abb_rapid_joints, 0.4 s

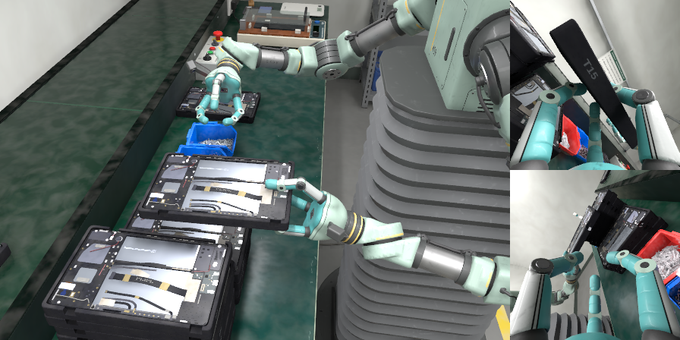R joints 44 16 -34 72 131 -81 133, 562 34 238, -1 98 -19, 0 -19 -98, 40, tips 0 -28 147, 24 14 147, -24 14 146. L joints -26 22 -6 123 -115 -28 -37, 412 282 231, 93 0 36, -36 0 93, 30, tips 0 24 148, 20 -12 147, -19 -12 147. Torso joints 405. Camera 353 883 762, 11 -78 -62, -99 -14 1
T_ROB_R: MoveAbsJ [44.5,16.3,-34.1,72.2,130.7,-81.4,132.8], vmax, fine, tool0;
T_ROB_R: g_MoveTo 40.4;
T_ROB_R: Set_thumb [0.0,-28.2,146.7];
T_ROB_R: Set_index [24.4,14.2,146.7];
T_ROB_R: Set_middle [-24.3,14.2,146.3];
T_ROB_L: MoveAbsJ [-25.9,22.2,-5.9,122.7,-115.2,-28.1,-37.0], vmax, fine, tool0;
T_ROB_L: g_MoveTo 30.4;
T_ROB_L: Set_thumb [0.0,24.1,147.6];
T_ROB_L: Set_index [19.5,-11.8,147.3];
T_ROB_L: Set_middle [-19.4,-11.7,147.0];
Set_torso [404.6];

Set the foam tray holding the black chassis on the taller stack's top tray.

T_ROB_R: g_MoveTo 40.8;
T_ROB_R: Set_thumb [0.0,-28.2,146.9];
T_ROB_R: Set_index [24.7,14.2,146.8];
T_ROB_R: Set_middle [-24.1,14.1,146.4];
T_ROB_L: MoveAbsJ [-26.9,33.4,-1.0,117.2,-113.1,-34.0,-22.9], vmax, fine, tool0;
T_ROB_L: g_MoveTo 14.6;
T_ROB_L: Set_thumb [0.0,11.7,142.3];
T_ROB_L: Set_index [12.0,-1.5,142.7];
T_ROB_L: Set_middle [-11.9,-2.2,142.0];
